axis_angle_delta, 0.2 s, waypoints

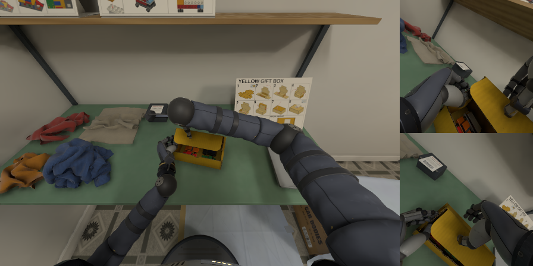R 532 38 181, 8 -10 -99, 99 -5 9, 46, tips 15 16 124, 21 76 125, 4 77 125, -13 77 121, -27 79 109. L 540 110 115, 86 -46 -21, -50 -86 -15, 0, tips 18 -41 123, 20 -54 126, 3 -52 125, -12 -45 119, -27 -49 109. Base. Head 0 46. Camera 130 -1 575, 70 0 -72, 0 -100 0

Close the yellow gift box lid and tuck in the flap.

right position: 0.4 0.0 -0.7; rotation: 0.25 0.97 -0.01 3.1; gripper: 4.6; thumb: 0.0 0.1 0.0; index: 0.0 0.1 0.0; middle: 0.0 0.0 0.0; ring: 0.0 0.0 0.0; little: 0.0 0.0 0.0
left position: 0.1 0.0 -0.1; rotation: -0.63 0.64 -0.44 0.4; thumb: -0.2 -3.1 -1.7; index: -0.1 1.9 -1.0; middle: 0.1 0.9 -0.5; ring: 0.0 0.0 0.0; little: 0.0 0.1 0.0
base: 0.0 0.0 0.0
